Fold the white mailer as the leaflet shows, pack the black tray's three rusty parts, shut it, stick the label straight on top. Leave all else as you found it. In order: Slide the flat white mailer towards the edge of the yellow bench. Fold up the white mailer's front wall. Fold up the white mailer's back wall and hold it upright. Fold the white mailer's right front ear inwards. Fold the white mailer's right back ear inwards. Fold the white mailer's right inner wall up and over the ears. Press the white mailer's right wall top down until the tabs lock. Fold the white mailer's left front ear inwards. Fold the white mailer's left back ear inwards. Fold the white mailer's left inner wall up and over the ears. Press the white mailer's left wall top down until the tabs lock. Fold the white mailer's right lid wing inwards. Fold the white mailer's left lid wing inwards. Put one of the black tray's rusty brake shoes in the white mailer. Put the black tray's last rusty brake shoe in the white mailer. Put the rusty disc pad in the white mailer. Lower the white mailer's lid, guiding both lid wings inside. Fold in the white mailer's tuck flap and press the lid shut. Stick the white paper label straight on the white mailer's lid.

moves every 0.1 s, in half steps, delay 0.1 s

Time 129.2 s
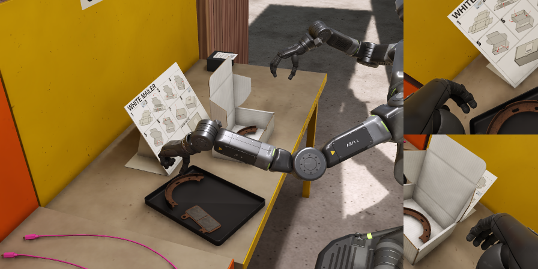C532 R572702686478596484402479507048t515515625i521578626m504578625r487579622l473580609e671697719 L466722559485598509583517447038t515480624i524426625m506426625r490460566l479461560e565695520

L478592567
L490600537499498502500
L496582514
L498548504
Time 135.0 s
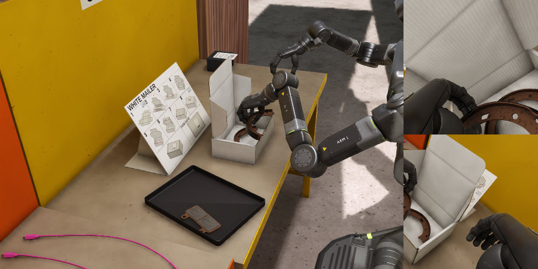C532 R572702686478596484402479507048t515515625i521578626m504578625r487579622l473580609e671697719 L534721632488599503594512468017t516467623i523435624m506435624r490458556l478459551e574716551

L464502563
hold
L496498498
Lt503474488i498514495m500514494r500499499
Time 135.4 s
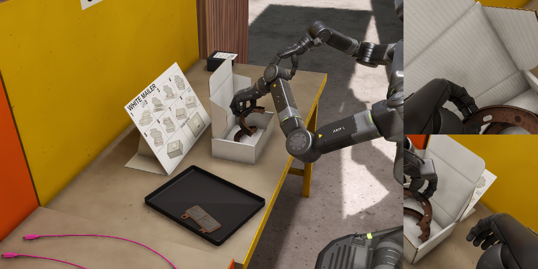C532 R572702687478596484402479507048t515515625i521578626m504578625r487579622l473580609e671697719 L528721644488599503594512468002t516458620i523442622m506441622r490458556l478459551e572709563

Lt502482492i499511497m500511496
L506516501501500498500i499512496
L515546507498498495500t501481491i498513496m499512495
L518564508497496492500t502479490i498514495m499513495
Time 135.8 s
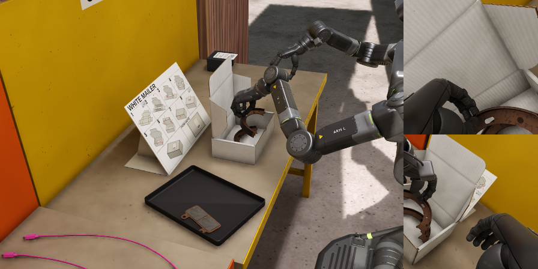C532 R572702686478596484402479507048t515515625i521578626m504578625r487579622l473580609e671697719 L529723644489599504594512468000t517456620i523442623m507443623r490457556l478459551e573709562

L511560505
L502546501498500495500t502477489i498515494m498513494
L496534500498500495500t501476488m498514493
L490526502500500496500
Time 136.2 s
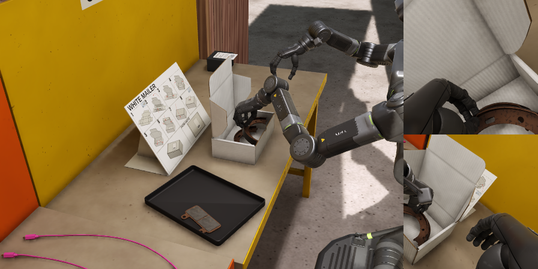C532 R572702686478596484402479507048t515515625i521578626m504578625r487579622l473580609e671697719 L530735645493600502595507469000t517456621i524443624m506444624r490457556l478459551e576714563

L488522501
L487518500
L488514501
L493510501
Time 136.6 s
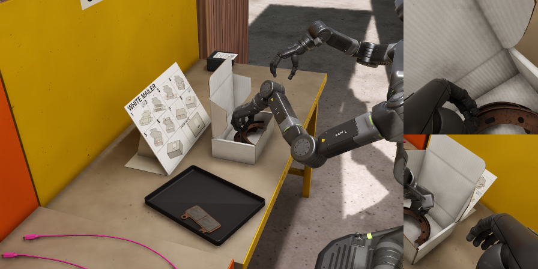C532 R572702686478596484402479507048t515515625i521578626m504578625r487579622l473580609e671697719 L528740646494600502595506470000t517456621i524443624m507444624r490457556l478459551e577714564

hold
hold
Li497516494m498515492
L499500497
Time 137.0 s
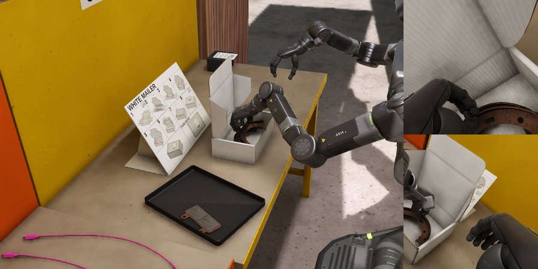C532 R572702686478596484402479507048t515515625i521578626m504578625r487579622l473580609e671697719 L527741646494600502595506469000t517456621i524442624m508443625r490457556l478459551e577714564

hold
L498502499
L498506499
L498510499i496515493m495516491
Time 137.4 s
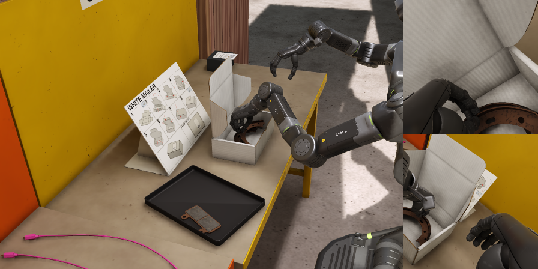C532 R572702686478596484402479507048t515515625i521578626m504578625r487579622l473580609e671697719 L527742646494600502595506470000t518456621i525443625m510443625r490457556l478459551e577714564

L499510497
L501512498
L501512498t501479489i497516492m496517490
L501496498500500500500
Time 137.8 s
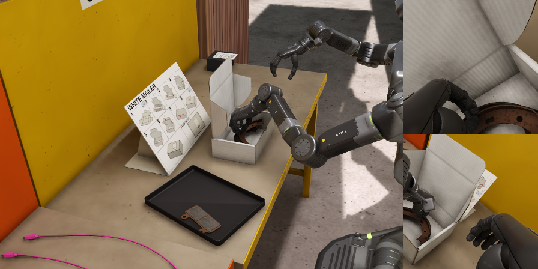C532 R572702686478596484402479507048t515515625i521578626m504578625r487579622l473580609e671697719 L526743646494600502595506470000t517454621i524442625m509443625r490457556l478459551e577715564

hold
hold
hold
hold
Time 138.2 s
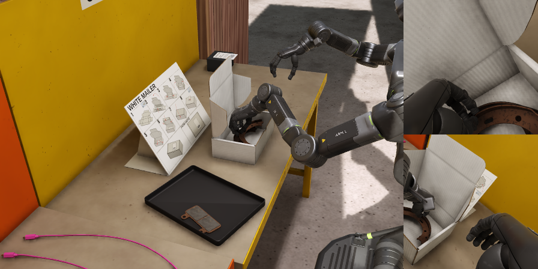C532 R572702686478596484402479507048t515515625i521578626m504578625r487579622l473580609e671697719 L526743646495600502595506469000t516454621i524442625m502444625r490457556l478459551e577715564

hold
L503496497497506501500
L504498495497512501500
L503498495498516499500t502480490i497518492m503516490
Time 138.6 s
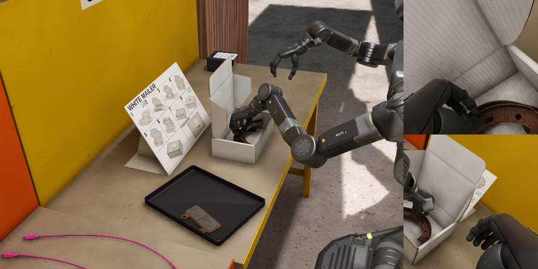C532 R572702686478596484402479507048t515515625i521578626m504578625r487579622l473580609e671697719 L527743646494600501594506467000t516454621i524442625m502444625r490457556l478459551e577715564

L501500494500516500500
L500500496500510500500
hold
hold
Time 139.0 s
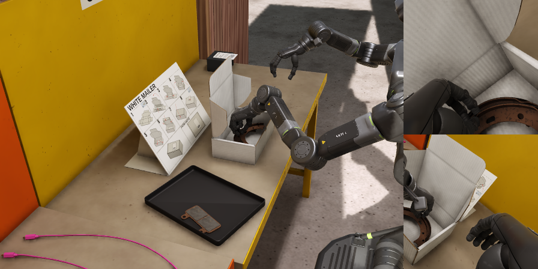C532 R572702686478596484402479507048t515515625i521578626m504578625r487579622l473580609e671697719 L527743646495600502591505459000t518456622i525443625m503446623r490457556l478459551e577715561

hold
L502496496
Lt500488495i497509496m502508496
Lt500499500i500499500m500501500
L501498498t500501500m499499500
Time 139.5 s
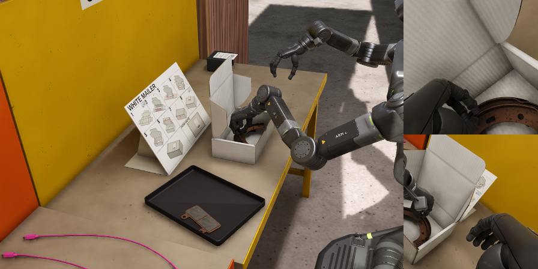C532 R572702686478596484402479507048t515515625i521578626m504578625r487579622l473580609e671697719 L527743646495600501591505459000t518456622i525443625m504445624r490457556l478459551e577715561

Lt500501500i501499500m499499500
Lt500502499i500499499m499498499
Lt500502500i500498500m500498500
Lt499512501i499491500m501491500r500501504l500500502
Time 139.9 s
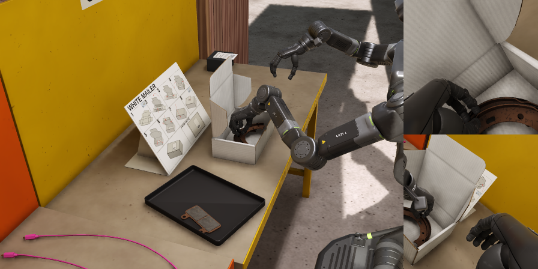C532 R572702686478596484402479507048t515515625i521578626m504578625r487579622l473580609e671697719 L527743646495600502591505459002t518459622i526440625m503443624r490457556l478459551e577715561

Lt498518502i499486500m502485501l500501503
Lt498522502i499483500m502481501r500502507l501502506
Lt498521501i499483500m502481501l500501503
Li499490500m502488500r500500503l500500502
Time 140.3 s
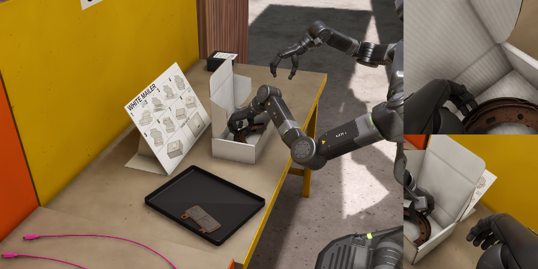C532 R572702686478596484402479507048t515515625i521578626m504578625r487579622l473580609e671697719 L527743646495600502591505459035t516476624i525426625m504428625r490459560l478460554e577715562

Lr500500502l500500502
Lt500503500r500500502
hold
Lr500500502l501500502
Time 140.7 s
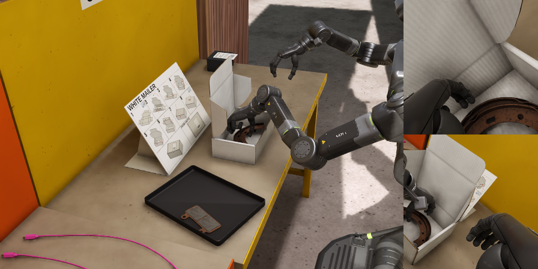C532 R572702686478596484402479507048t515515625i521578626m504578625r487579622l473580609e671697719 L527743646495600502591505459060t515490624i524416625m506416625r490459565l478460558e577715562

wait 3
L501496498
L501494498l500501500
L503480497
L505460494
L509426489500498500500
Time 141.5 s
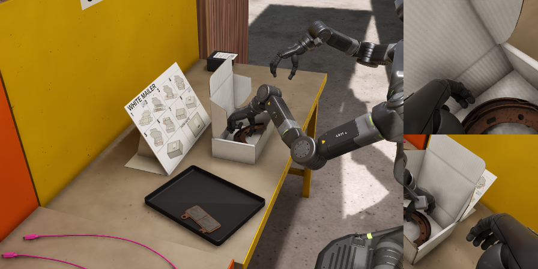C532 R572702686478596484402479507048t515515625i521578626m504578625r487579622l473580609e671697719 L527742646495600501591505459060t515491624i524416625m506416625r490459567l479461559e576715562

L513394482500496500500
L515398483500496500500
L510442487
hold
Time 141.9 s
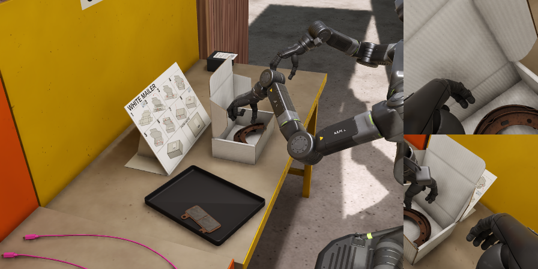C532 R572702686478596484402479507048t515515625i521578626m504578625r487579622l473580609e671697719 L529725643494600502592506461060t515491624i524416625m506416625r490459567l479461559e573710562

hold
L499498497
hold
hold
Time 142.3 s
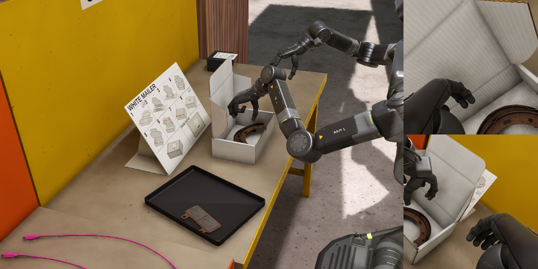C532 R572702686478596484402479507048t515515625i521578626m504578625r487579622l473580609e671697719 L529723643495600501592505461060t515491624i524416625m506416625r490459567l479461559e573709563

L502498496
L500498496
hold
L500498496
hold
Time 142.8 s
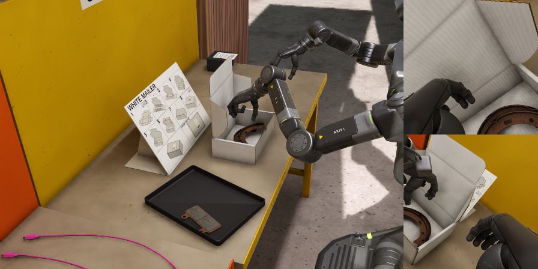C532 R572702686478596484402479507048t515515625i521578626m504578625r487579622l473580609e671697719 L529723643495600501592505461060t515491624i524416625m506416625r490459567l479461559e573709562

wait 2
Lt500502500i499496501m500505499
Lt500509501i496489501m499521490
Lt500516500i494483500m499534472
Lt500517499i493484498m500531458
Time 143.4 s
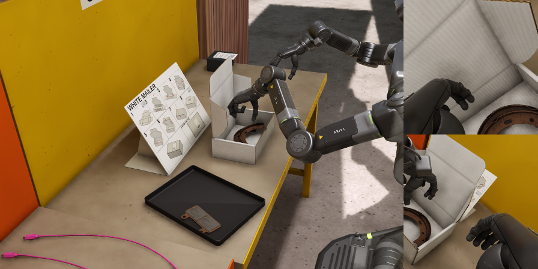C532 R572702686478596484402479507048t515515625i521578626m504578625r487579622l473580609e671697719 L529723642495600501592505461062t515494625i522411626m506425622r490459567l479461559e573709562

Lt500512498m501517467
hold
Lm501502493
Lm500500495
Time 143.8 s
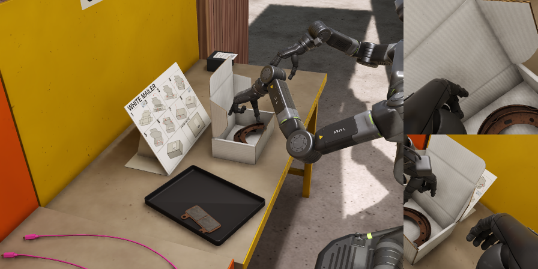C532 R572702686478596484402479507048t515515625i521578626m504578625r487579622l473580609e671697719 L529723642495600501592505461071t515512623i515395624m506456580r490459567l479461559e573709562

L505496489500498500500t500498501i499502501m500500496
L524488452500488500500t500492501i499508501e486496458
L541482406501478498500t500488501i500511501e483502426
L532482374501472498500t500487501i500513498e488510411
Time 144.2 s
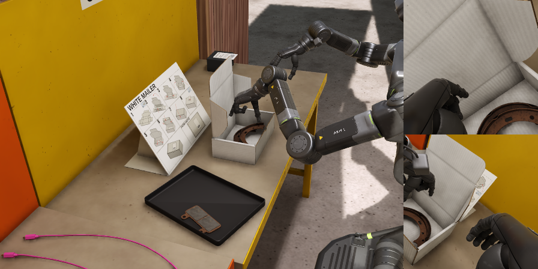C532 R572702687478596484402479507048t515515625i521578626m504578625r487579622l473580609e671697719 L531722639495600501593505464067t515510624i515399625m506456574r490459567l479461559e572709560

L510490364501468498500i500512491e499518411
L491494362499468497500i500506494
L483496365499468497500t500499497i500502495
L479496365499468497500t500497495
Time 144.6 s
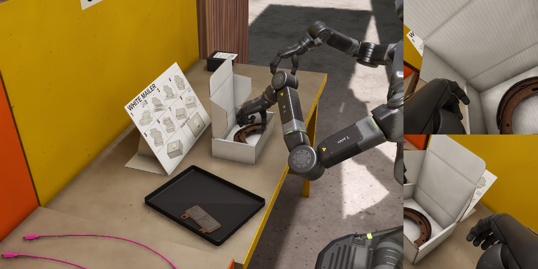C532 R572702686478596484402479507048t515515625i521578626m504578625r487579622l473580609e671697719 L534720614495600501599505484046t515496625i515415618m506456574r490459567l479461559e571712541

L475496363501468498500t500496493
L467494366501466498500t500496492e513492414
L459492369498464499500t500494500i500506499m500500499r500500499
L451488372498464499500t500501501i500500499m501500500
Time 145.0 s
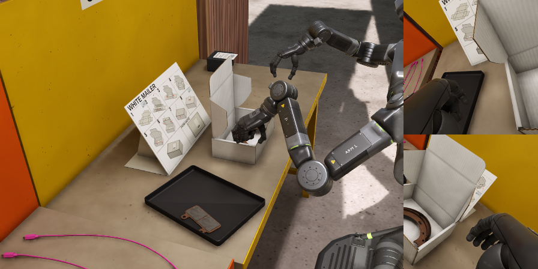C532 R572702686478596484402479507048t515515625i521578626m504578625r487579622l473580609e671697719 L529720587496600501600504506041t515491618i515415617m506456574r490459567l479461559e574713523

L448488375499464497500t500501498i500499500m500500501
L446488374501464498500m500500501
L449490375500464500500
L448488375498464499500e512472446
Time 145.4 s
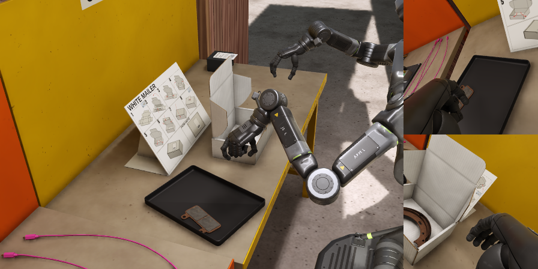C532 R572702686478596484402479507048t515515625i521578626m504578625r487579622l473580609e671697719 L518718562498600500595502531040t515491616i515416616m506456575r490459566l479461559e576709510

L449486375498464499500
L448486375500464500500
L452490383500466500500
L469492424500478500500
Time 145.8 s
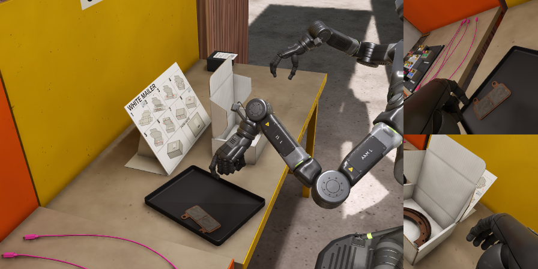C532 R572702686478596484402479507048t515515625i521578626m504578625r487579622l473580609e671697719 L508716537499600499584501554040t515491615i515416616m506456575r490460566l479461559e579704500

L490494469
hold
hold
hold
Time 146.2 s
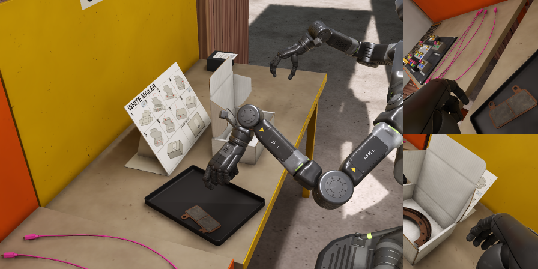C532 R572702686478596484402479507048t515515625i521578626m504578625r487579622l473580609e671697719 L504715527499600499579501561040t515491615i515416616m506456575r490460566l479461559e579702498

hold
hold
L501500503
L503500503
hold
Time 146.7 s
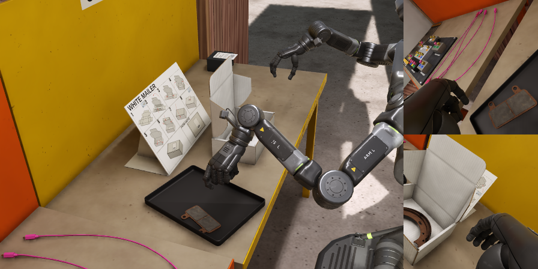C532 R572702686478596484402479507048t515515625i521578626m504578625r487579622l473580609e671697719 L504715527499600499579501561040t515491615i515416616m506456575r490460566l479461559e579702498

hold
hold
L472534505
L443572509
L429596511
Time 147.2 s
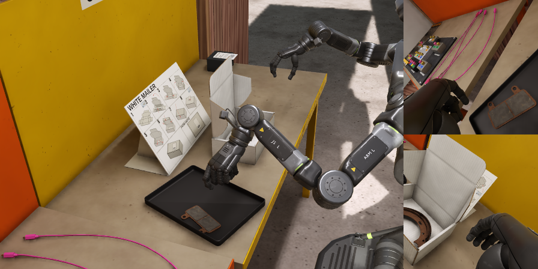C532 R572702686478596484402479507048t515515625i521578626m504578625r487579622l473580609e671697719 L502717527499600499579501561040t515491615i515416616m506456575r490460566l479461559e579703499

L432596509500502500500
L451602506
L474604504e507526519
L491584500
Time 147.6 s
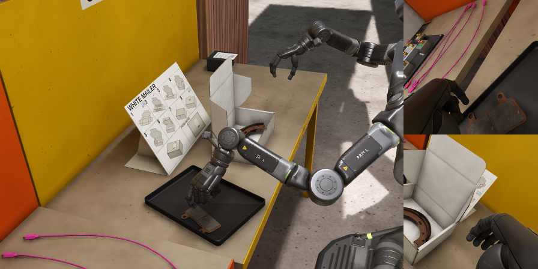C532 R572702686478596484402479507048t515515625i521578626m504578625r487579622l473580609e671697719 L489737529500600499579500561040t515491615i515416616m506456575r490460566l479461559e576708508

L498556499
L500536500
L502530501
L502518501
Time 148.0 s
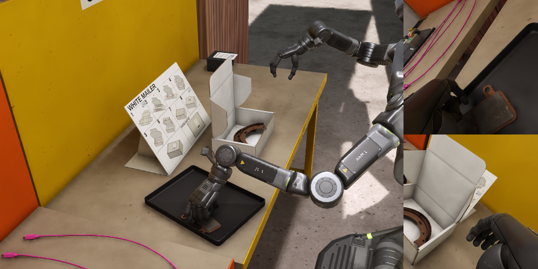C532 R572702686478596484402479507048t515515625i521578626m504578625r487579622l473580609e671697719 L487751530500600499579501561040t515491615i515416616m506456575r490460566l479461559e578711509

hold
hold
hold
L503510499t501495493i501505493
L503512499
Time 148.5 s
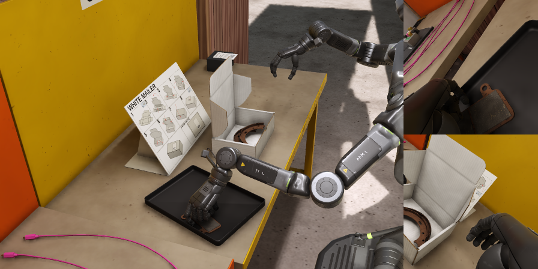C532 R572702686478596484402479507048t515515625i521578626m504578625r487579622l473580609e671697719 L487752530499600500579501561040t515491615i515416616m506456575r490460566l479461559e578712510

L501510498t501495494i501504493
Lt500501501i501504497
Li500505498
Lt500495499i500503500m500500499
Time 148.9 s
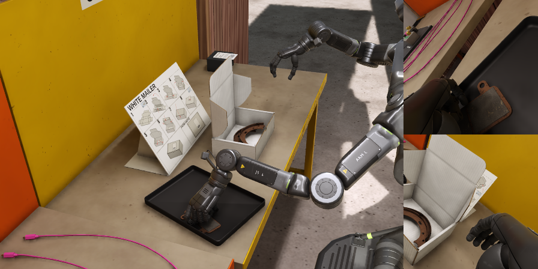C532 R572702686478596484402479507048t515515625i521578626m504578625r487579622l473580609e671697719 L487754530500600499580501561032t516486608i516422608m506456575r490460566l479461559e579712510

Lt500493497i500502500m500500498r500500499l500499499
Lt500492497i500503499m500500497r500500498l500499498
Lt500495498r500500498
Lm500500498r500500498
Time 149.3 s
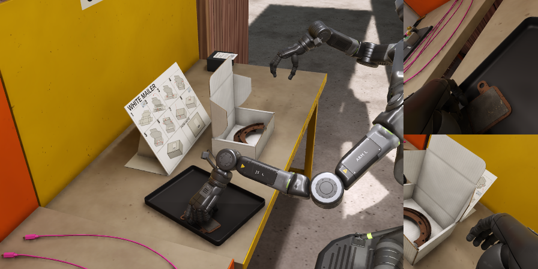C532 R572702686478596484402479507048t515515625i521578626m504578625r487579622l473580609e671697719 L487754530499600499579501561030t516484608i516422608m506456573r490459565l478461558e579712510

Li501505499
Lt499495499i501506499m500500499l501500499
hold
Lt499493498i501507498m500500499r500499499l500500499
hold
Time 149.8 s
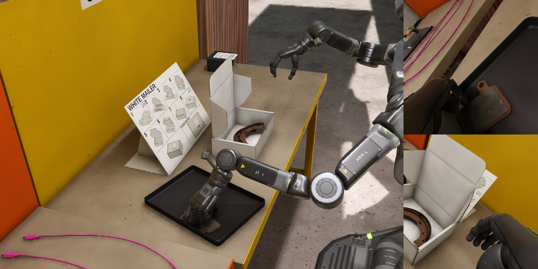C532 R572702686478596484402479507048t515515625i521578626m504578625r487579622l473580609e671697719 L487754530499600499579501561030t516484608i516422608m506456571r490460563l479460557e579712510

Lt500492498i501509498m500500498r500500498l500500499
hold
Lt500490498i502510498l500499499
hold
Lt500489497i502511497m500500499r499499499l500500499
hold
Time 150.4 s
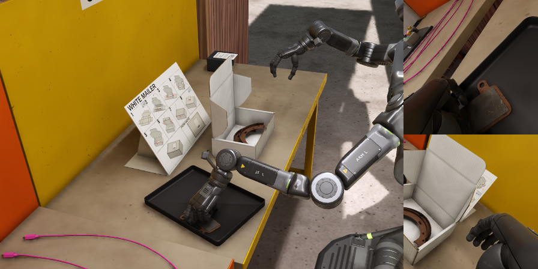C532 R572702686478596484402479507048t515515625i521578626m504578625r487579622l473580609e671697719 L487754530499600499579501561030t517484608i517421608m506456568r490459561l478460555e579712510

Lt499488497i501513497m500500499r500499499l501500499
hold
Lt500487496i502514496m500500499r500500499
hold
Lt500485495i502516495m500499499r500500499l500499499
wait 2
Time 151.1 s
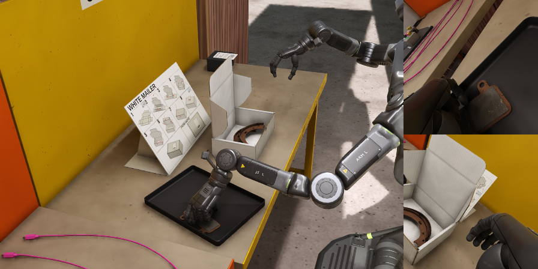C532 R572702686478596484402479507048t515515625i521578626m504578625r487579622l473580609e671697719 L487754530499600499579501561030t517483608i516421608m506456566r490458559l479459554e579712510

L503496499t500484494i503518494m500500499r500499499l500500499
L503492499
L501484498t499483494i503519493m500500498r500499499
L501476498
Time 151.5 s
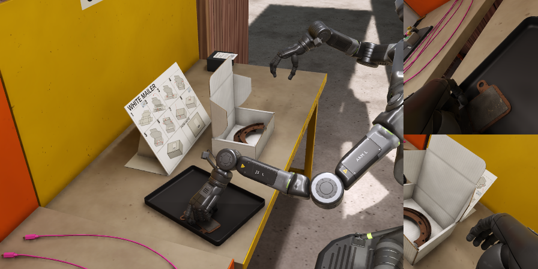C532 R572702686478596484402479507048t515515625i521578626m504578625r487579622l473580609e671697719 L487754530500600499579501561030t517483608i516421608m506455565r490458558l478459552e579712510

L501464498t499482493i503521492r499500499l500500499
L503452499
L502422501t499480492m500500499r500500499
L506396507500502500500
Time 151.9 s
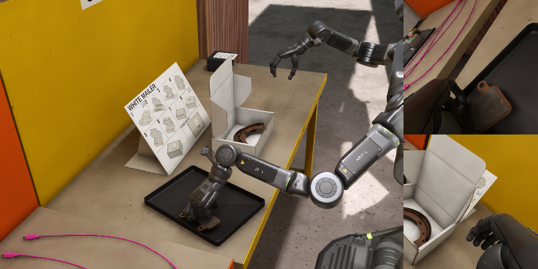C532 R572702686478596484402479507048t515515625i521578626m504578625r487579622l473580609e671697719 L487748529500600499579501561030t517483608i516421608m506455564r490457557l478459552e578711509

L520390529500512500500
L539408553500522500500e492478488
L558440580500532500500
L567468593500538500500
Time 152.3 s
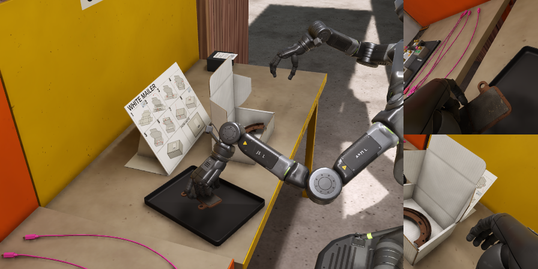C532 R572702686478596484402479507048t515515625i521578626m504578625r487579622l473580609e671697719 L491729535499600499584501555029t517482608i516421608m506455563r490457557l478459551e575706507

L571484599501540498500
L572486601501540498500
L572486601501542498500
L572486601501542498500
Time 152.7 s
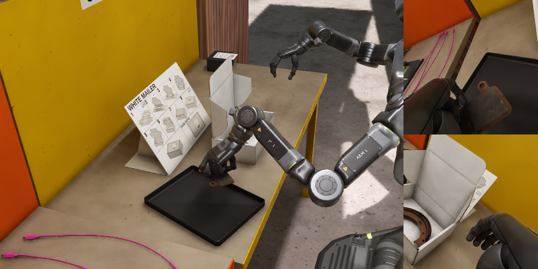C532 R572702686478596484402479507048t515515625i521578626m504578625r487579622l473580609e671697719 L504724554499600499595501531029t517482608i516420608m506455563r490457557l478459551e577708508

L572486601500542500500e495510526
L572486601500540500500e492508532
L570486601501540498500e490506537
L568484602501540498500
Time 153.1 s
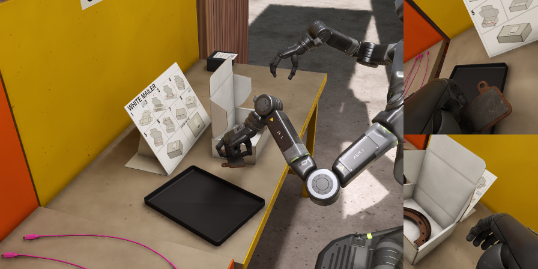C532 R572702686478596484402479507048t515515625i521578626m504578625r487579622l473580609e671697719 L518722574499600499600501503029t517482608i516420608m506455563r490457557l478459551e576711513

L557486605501538498500
L548490612500534500500
L534494617500530500500
L523494618502526501500
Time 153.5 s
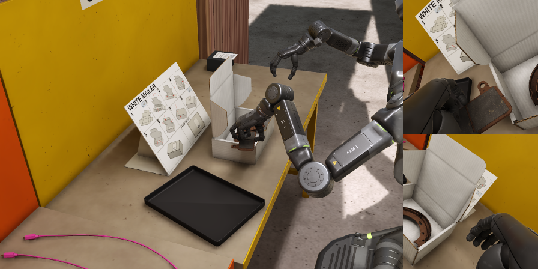C532 R572702686478596484402479507048t515515625i521578626m504578625r487579622l473580609e671697719 L530721595500600499597500477029t517482608i516420608m506455563r490457557l478459551e573712525

L518496618503526499500
L515498617503524499500
L509500619502522501500
L499506618502516501500
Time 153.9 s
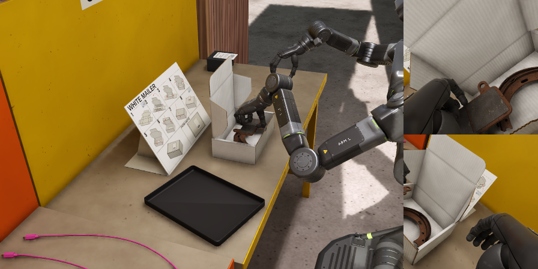C532 R572702686478596484402479507048t515515625i521578626m504578625r487579622l473580609e671697719 L534721620500600500591499459029t517482608i516420608m506455563r490457557l478459551e571711542

L486514617502510501500t499481492i504522492r500499499l500499499e500474590
L476520606
L481512566
L491504524
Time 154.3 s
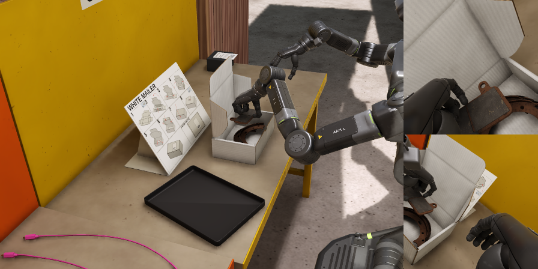C532 R572702687478596484402479507048t515515625i521578626m504578625r487579622l473580609e671697719 L532724643500600499588499452029t516482608i517420609m506455563r490457556l478458551e571706561

hold
hold
hold
hold
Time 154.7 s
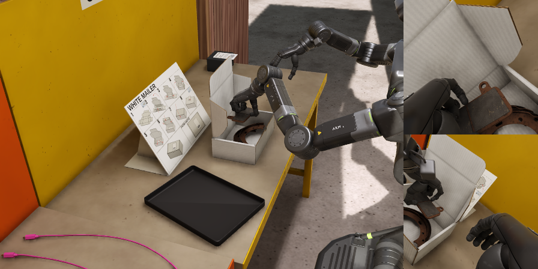C532 R572702686478596484402479507048t515515625i521578626m504578625r487579622l473580609e671697719 L530725647500600500588500452029t516482608i517420609m506455563r490457556l478458550e571706563

hold
L500496496
hold
hold
